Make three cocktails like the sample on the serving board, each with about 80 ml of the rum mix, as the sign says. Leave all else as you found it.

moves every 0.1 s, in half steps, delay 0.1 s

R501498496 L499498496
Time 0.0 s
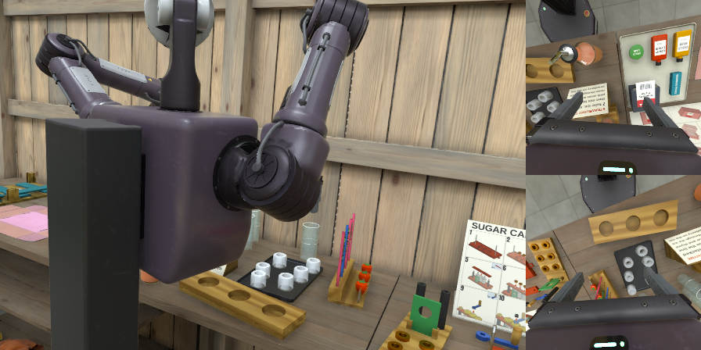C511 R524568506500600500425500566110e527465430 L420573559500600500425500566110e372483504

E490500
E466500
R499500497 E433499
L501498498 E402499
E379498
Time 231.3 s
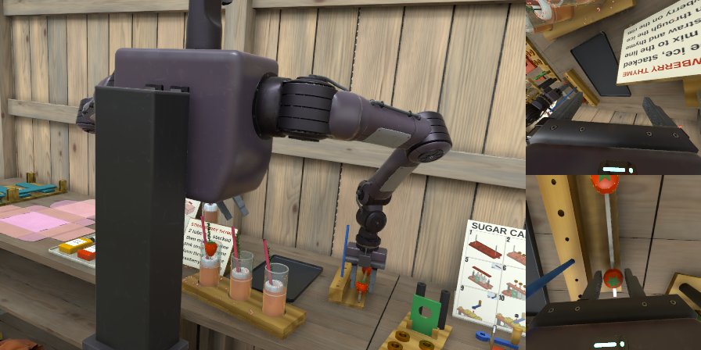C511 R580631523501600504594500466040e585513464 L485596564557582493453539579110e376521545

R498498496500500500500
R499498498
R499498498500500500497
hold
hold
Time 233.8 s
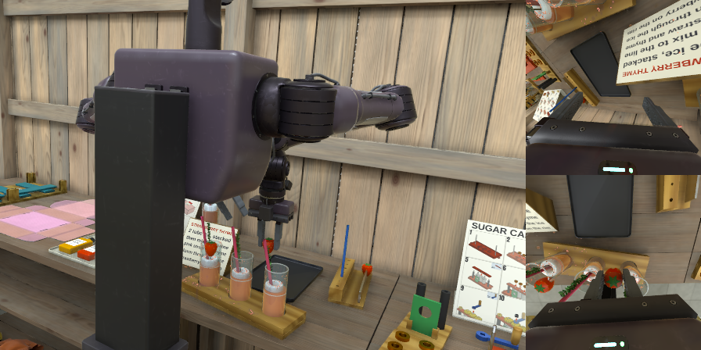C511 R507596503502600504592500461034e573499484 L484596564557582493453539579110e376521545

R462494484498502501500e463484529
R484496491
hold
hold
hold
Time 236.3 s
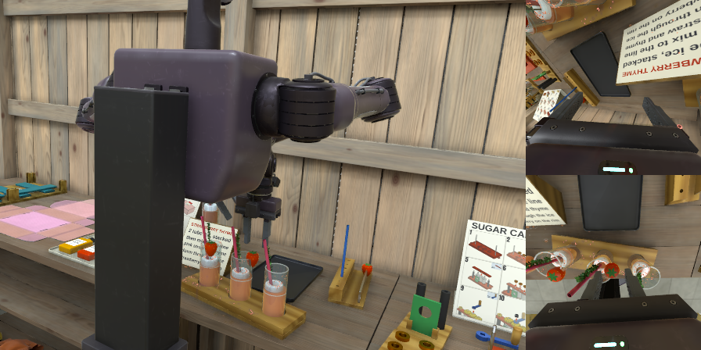C511 R502593503502600505592500461041e565495490 L484596564557582493453539579110e376521545

R587470551505498497500e547466445
R588470553505498497500e543468445
R585468552505498497500e536476449
R583466548505498497500e529482453
R583466548504498498500e523482458
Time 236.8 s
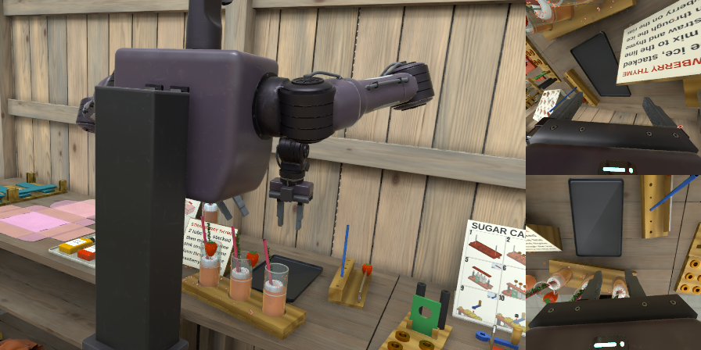C511 R525584517505599509593499463041e577486476 L485596564557582493453539579110e376521545

R583468548504498498500
R584470550505498497500
R587476551506498499500
R587484551
R586496549504500498500
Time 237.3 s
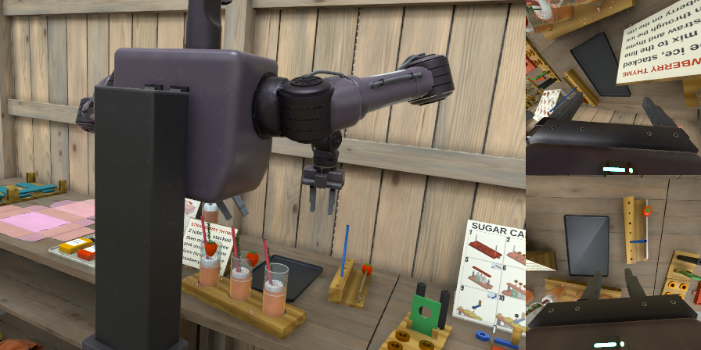C511 R549577532505599513594500465041e583483465 L484596564557582493453539579110e376520545

R585514547504498498500e498508508
R581532545504498498500e495514516
R574552540
R566568533
R558576528503500501500
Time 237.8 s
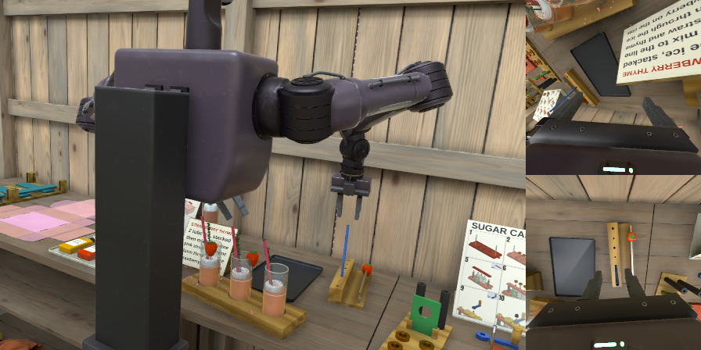C511 R571585545506599515594499466041e583486467 L484596564557582493453539579110e376521545

R555578525
R553582522
R550584521502500499500
R544580519
R539572518
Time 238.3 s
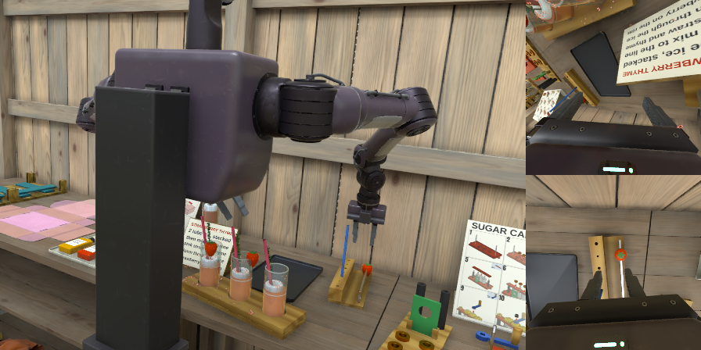C511 R587608552506599515594500466041e580500475 L485596564557582493453539579110e376521545

R527554513
R515532506502500499500e484542516
R506514499e490524507
hold
hold
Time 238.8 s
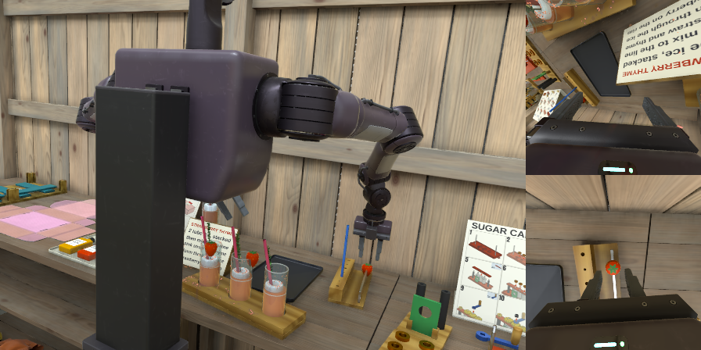C511 R592619555506599516594500466041e576511480 L485596564557582493453539579110e376520545

hold
hold
R500510500
R500526500
R498540501
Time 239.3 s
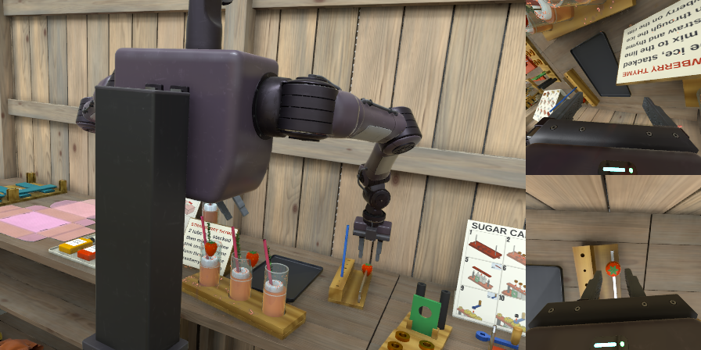C511 R592621555506599516594500466041e575511480 L484596564557582493453539579110e376520545

R499546503
R500540500
R502530499
R499514498
R498502496
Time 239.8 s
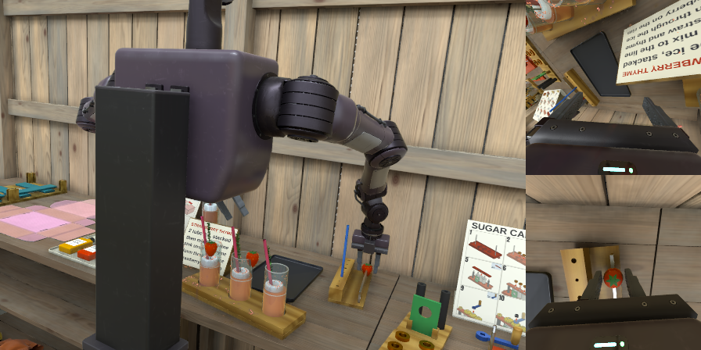C511 R593631556506599516594500466041e570520484 L485596564557582493453539579110e376520545

hold
R500498496502500499497
R500498496500500500496
hold
hold
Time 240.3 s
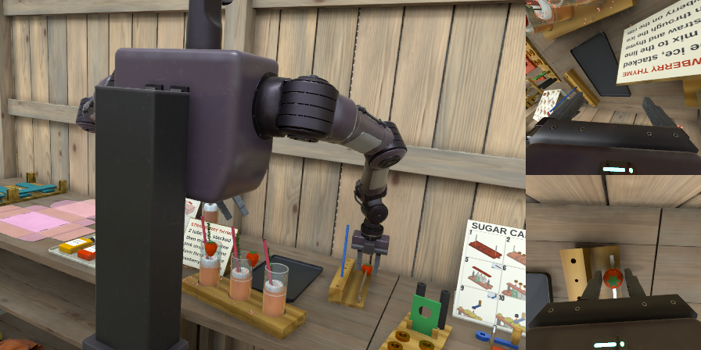C511 R593631556506598516594500466037e569520484 L484596564557582493453539579110e376520545

R498498496500500500497
hold
hold
hold
hold
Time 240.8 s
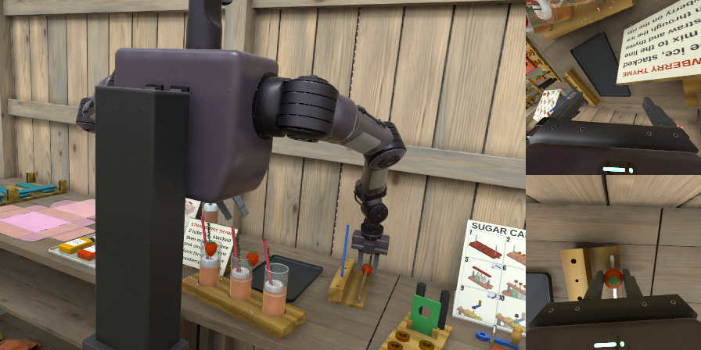C511 R593631556506599516594500466034e569520484 L484596564557582493453539579110e376520545

hold
R499496494
hold
hold
R500498496
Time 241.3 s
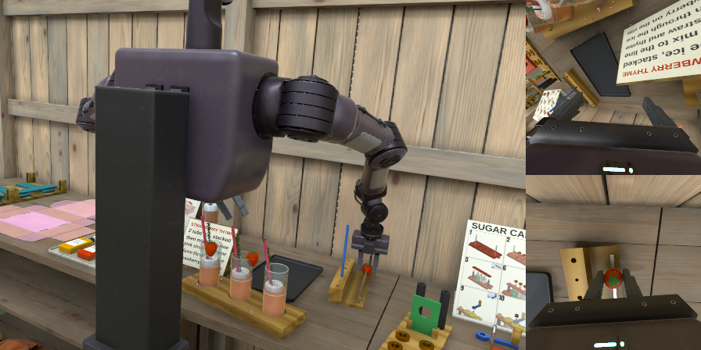C511 R593631556506599516594500466034e570520484 L484596564557582493453539579110e376520545

hold
R500496496
R500484496
R500468496
R498450492502504499500
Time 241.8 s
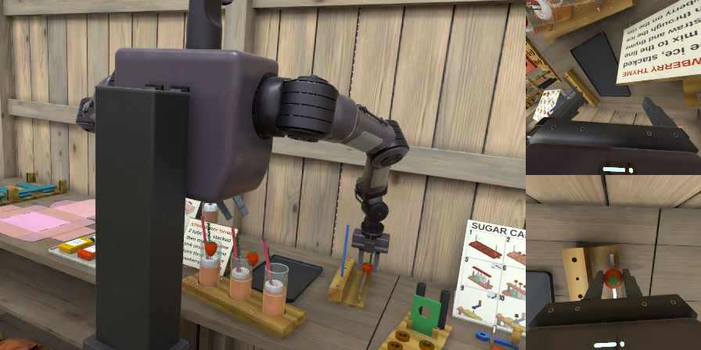C511 R593629556506599516594500466034e570519484 L484596564557582493453539579110e376520545

R497440486503510501500
R496446475502520504500
R494458464502532504500
R492464461502536504500
R492466461502536504500
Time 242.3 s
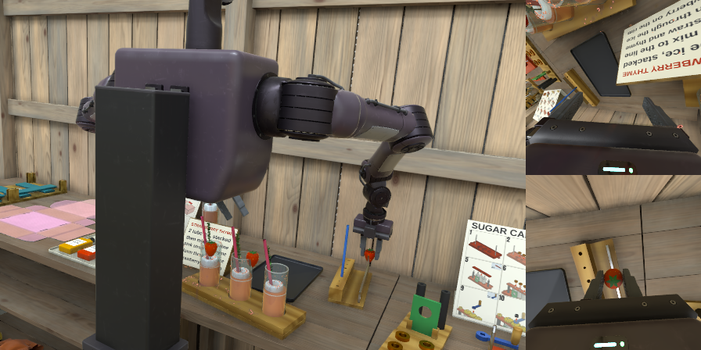C511 R592616550508598517586502448034e580509475 L484596564557582493453539579110e376520545

R491468462502538504500
R488470461504538503500
R488472461503536501500
R487474459501536502500
R484474461502536504500
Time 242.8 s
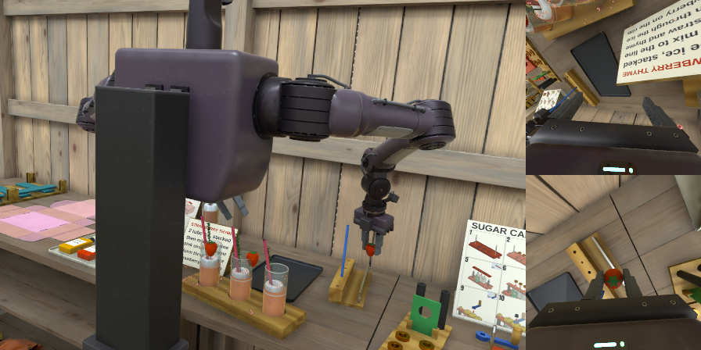C511 R589607540512598516562505422034e587506463 L485596564557582493453539579110e376520545

R481478460502536504500e509488479
R481480460501538502500e507492483
R479482461499538503500e506496485
R476484461499536503500e506498485
R474486460501536502500
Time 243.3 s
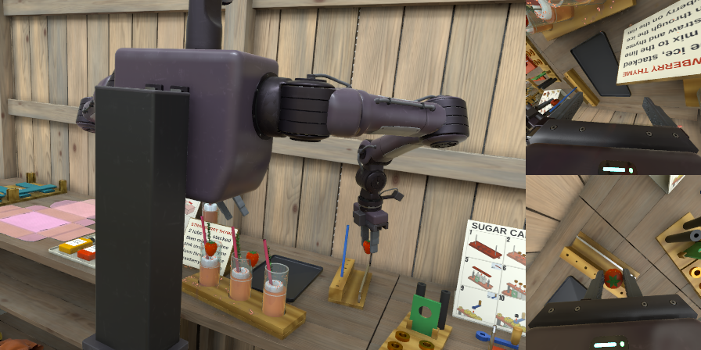C511 R584602530514598513531508405034e590504455 L485596564557582493453539579110e376520545

R471490459501538502500
R469492460499538503500
R465490460499536503500
R463490461500536500500
R460492460498538501500e502496504
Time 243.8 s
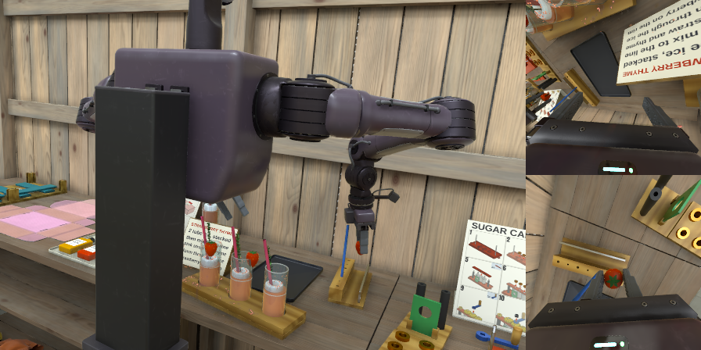C511 R575599519516598508496509400034e591504451 L485596564557582493453539579110e376521545

R457492459499538503500e497484511
R455492459499538503500e495472516
R451492456498538501500e493468524
R447492456498536501500e491474525
R443492458499536503500e489478526
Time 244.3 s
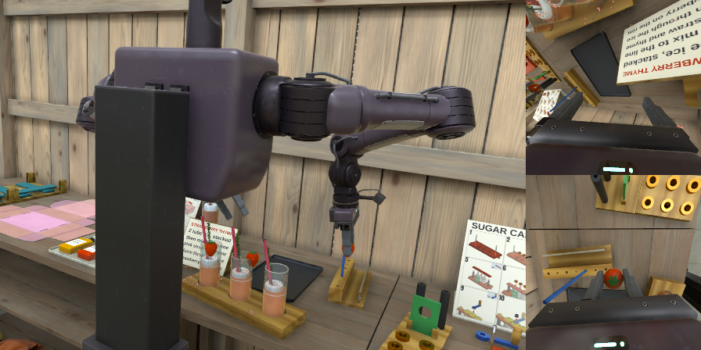C511 R563597508517599501460508409034e590499453 L485596564557582493453539579110e376520545

R440492457497538504500e489482526
R436492457496538502500e487480534
R433496457496538502500e482484542
R429494461496538502500e483490541
R425496463495536503500e475488550
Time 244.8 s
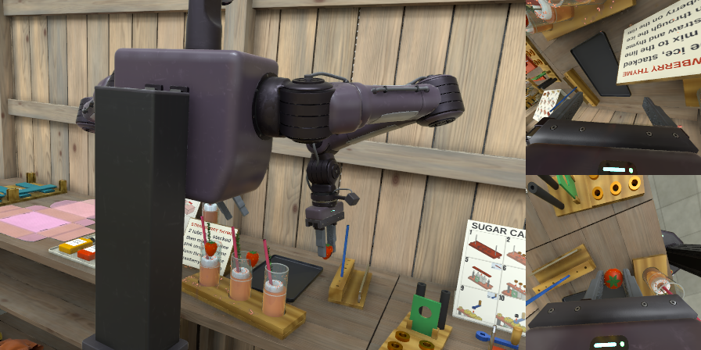C511 R545596497514599493431505428034e587493461 L485596564557582493453539579110e376521545

R423498467495536503500e470488555
R423498471496536502500
R426498476496534502500e469506548
R443498483496524502500e470492541
R466498491499514503500e479488525
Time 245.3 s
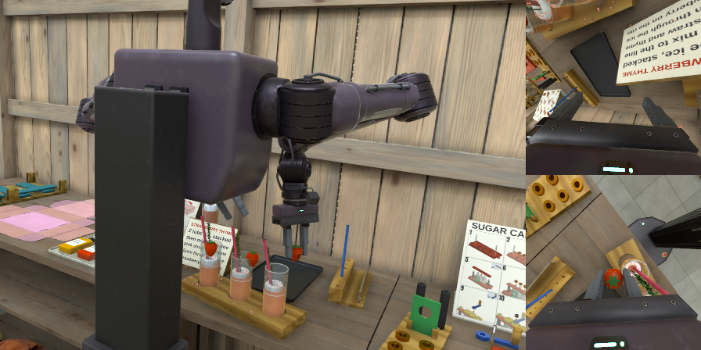C511 R525595489509599486411501454034e579492475 L484596564557582493453539579110e376521545

R484500495499508503500e493496508
hold
hold
hold
R501498497
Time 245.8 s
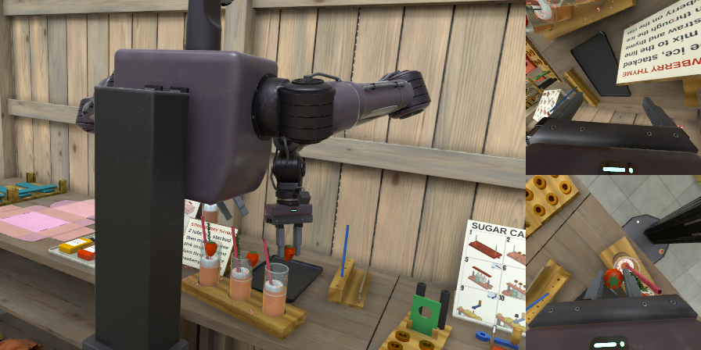C511 R522595489507599484409500458034e577491478 L485596564557582493453539579110e376521545

hold
hold
hold
hold
hold
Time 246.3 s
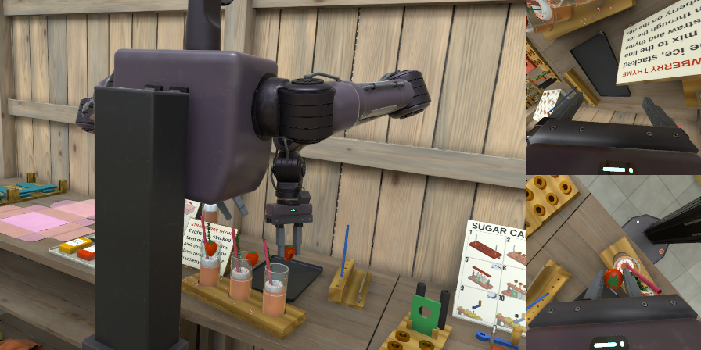C511 R522595489507599484409500458034e577491478 L484596564557582493453539579110e376521545

R501500497
hold
R501500497
hold
R501500497
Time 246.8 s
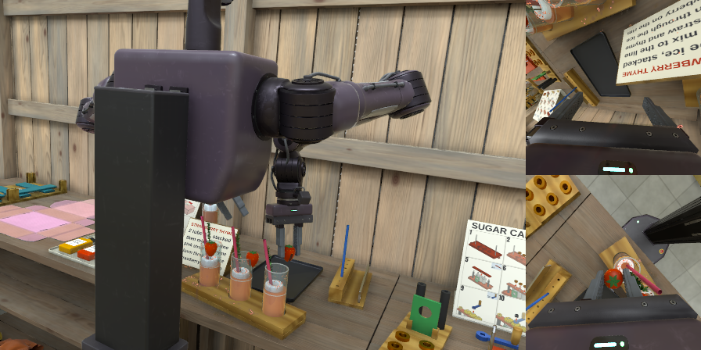C511 R522595489507599484409500458034e577491478 L484596564557582493453539579110e376521545

R501502497
R501510497
R500518496
R498522496
R498524496
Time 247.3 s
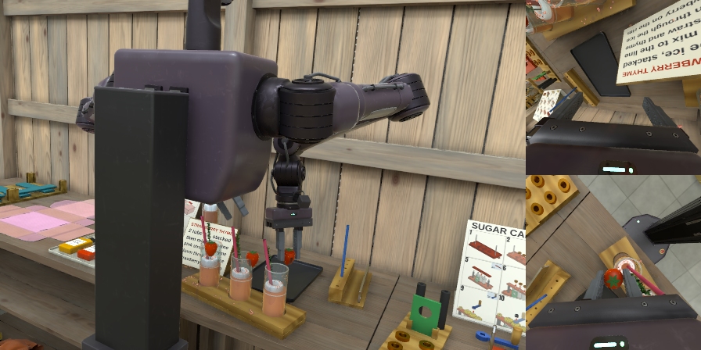C511 R522598488507599484409500458034e577492478 L484596564557582493453539579110e376521545

R501524497502500499500
R501522497
R501520497
R500516496500500500507
R501508497
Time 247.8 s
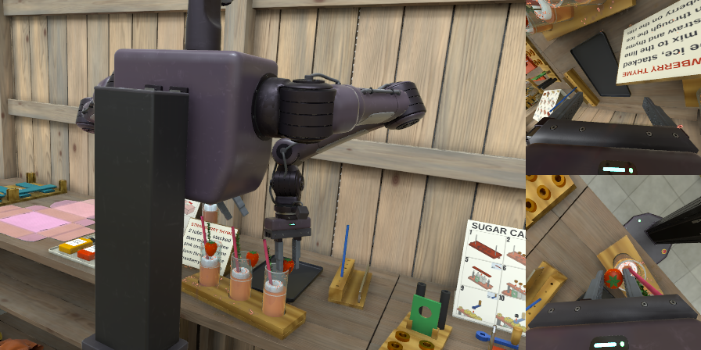C511 R522605488508599485409500458034e576497480 L484596564557582493453539579110e376521545

hold
R499500498
hold
hold
hold
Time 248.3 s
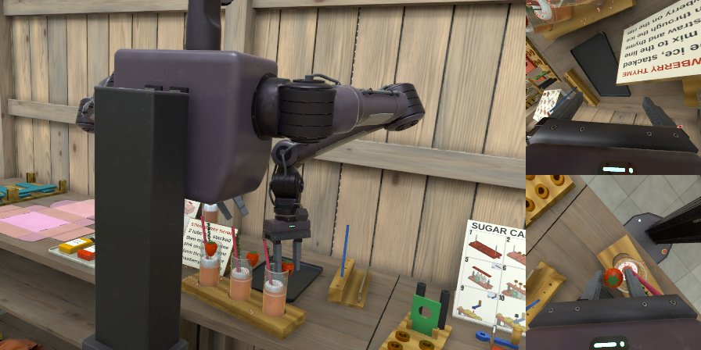C511 R521606489508599485409501458041e575498481 L484596564557582493453539579110e376521545

R500484500
R501466502
R508442514
R519426526e508444477
R543430542e508430468
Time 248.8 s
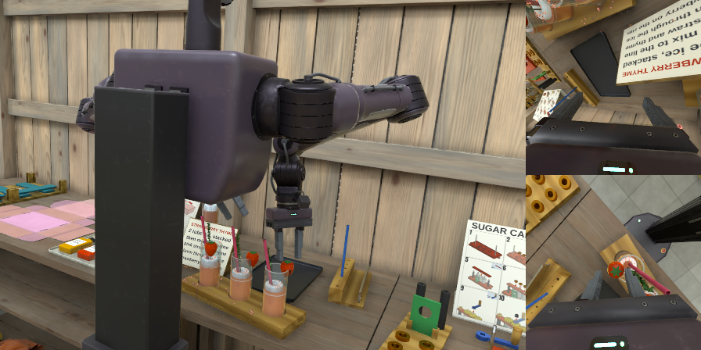C511 R523596491507599485409500458041e576493479 L484596564557582493453539579110e376521545

R565442553e506434465
R572450557e507452467
R567458552e505468475
R549468540e501480486
R530478522e498494496
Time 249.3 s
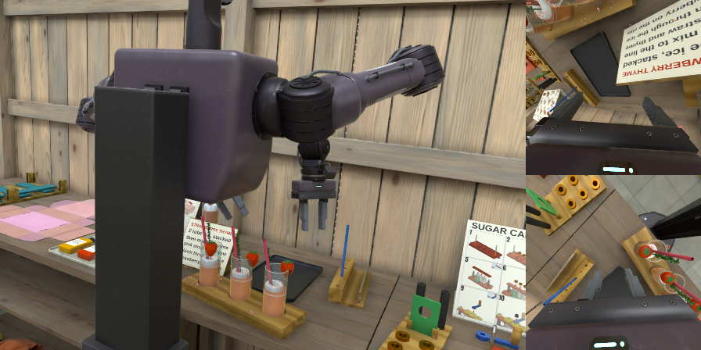C511 R539582506507599485409500458041e579478470 L485596564557582493453539579110e376521545

R514490508e500498500
hold
hold
hold
hold
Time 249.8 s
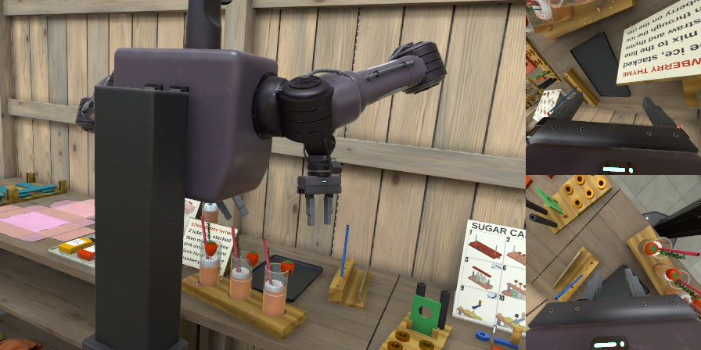C511 R542580508507599485409500458041e579477469 L484596564557582493453539579110e376520545

hold
hold
hold
hold
hold
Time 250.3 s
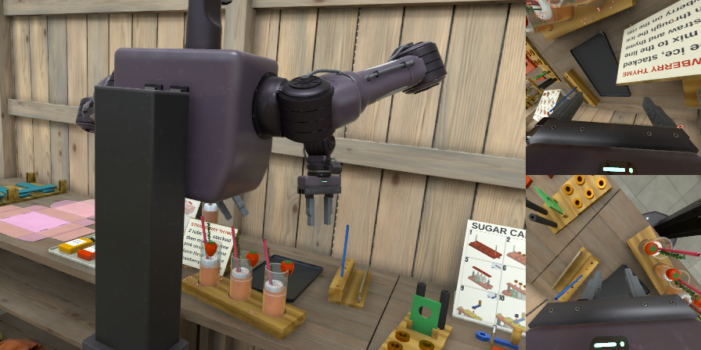C511 R542580508508599485409501458041e579477469 L484596564557582493453539579110e376520545

hold
hold
hold
hold
hold
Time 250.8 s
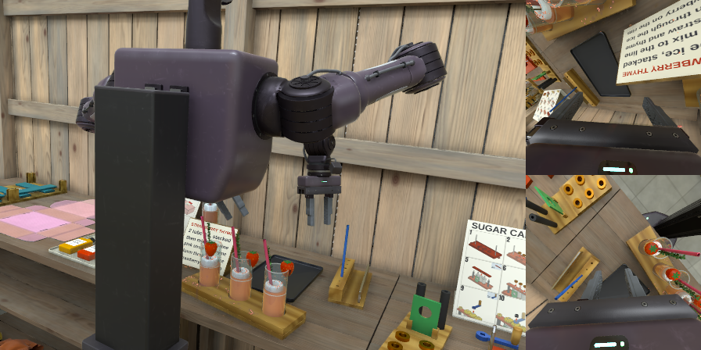C511 R542580508508599485409500458041e579477469 L484596564557582493453539579110e376520545

hold
hold
hold
hold
hold
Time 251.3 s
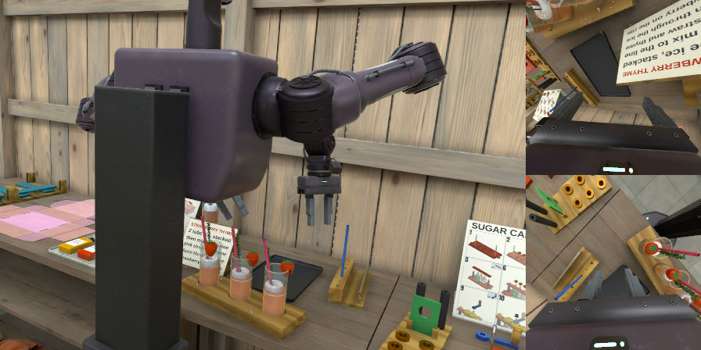C511 R542580508508599485409500458041e579477469 L484596564557582493453539579110e376520545

done
